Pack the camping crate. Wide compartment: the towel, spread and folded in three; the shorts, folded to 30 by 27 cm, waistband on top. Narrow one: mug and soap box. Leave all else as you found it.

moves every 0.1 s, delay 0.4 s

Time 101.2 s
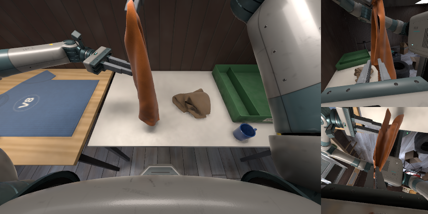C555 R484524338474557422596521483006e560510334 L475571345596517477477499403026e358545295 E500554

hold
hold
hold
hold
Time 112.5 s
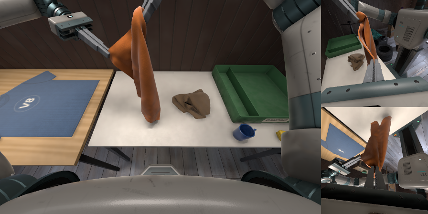C555 R489529348443567453565502424006e592517333 L454557349578551463462491408003e363525296 E500554

R502504505500514495500 L492486504503492507500
R502504505501515495500 L492486504503492507500
R501504504501514495500e508488492 L493486503503493508500
R501504505501514496500e507488492 L493486504504493508500
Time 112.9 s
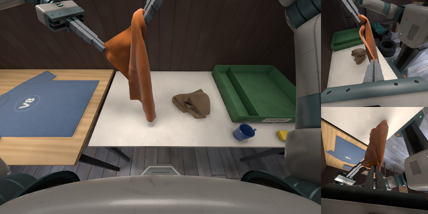C555 R490531350439571464549499413006e597515330 L451552351575561473472492404003e362520293 E500554

R502505505500514496500 L494485504504493508500
R502505505500514496500 L494486504503493507500e503484494
R501504505500513496500 L495486504503493507500
R501504504500512496500 L496487503503493507500
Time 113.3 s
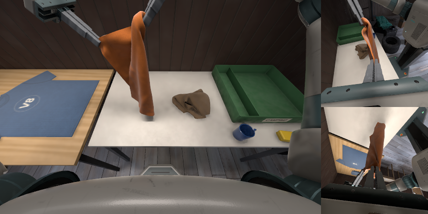C555 R490532353438575475534497406006e600511328 L447548353571568482482493402003e361516290 E500554

R501504504500512497500 L496488503503494506500
R501504503500511497500 L497489503503494506500
R500503504501510497500 L497490503502495505500
R500503503500509497500 L498490502502495505500
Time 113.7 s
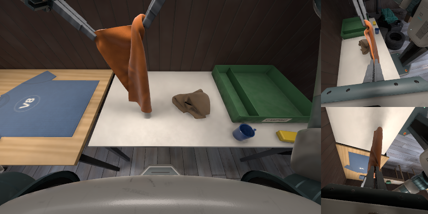C555 R490535355439578485518495402006e602507325 L445543354566574490491495401003e361511287 E500554

R500502502500508498500 L498491501502496504500
R500502502500507498500 L498492501502496504500
L499494500
hold
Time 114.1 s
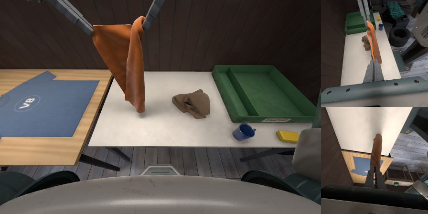C555 R490536357441580493504495400006e603504323 L443540356561579497498498400003e362507285 E500554

hold
hold
hold
hold
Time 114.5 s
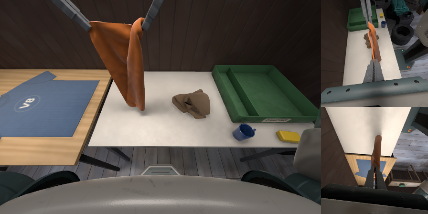C555 R489537358443582498496495400006e602502322 L442537357557582501502500400003e363504284 E500554

hold
hold
hold
hold
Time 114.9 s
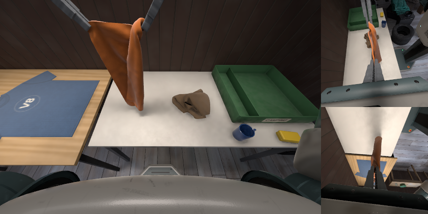C555 R489538358443582498496495400006e602502322 L442537357557582501502500400003e363504284 E500554

hold
hold
hold
hold
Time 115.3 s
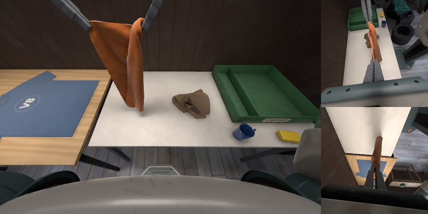C555 R489538358443582498496495400006e602502322 L442537357557582501502500400003e363504284 E500554

hold
hold
hold
R501499496502498500500 L501498497
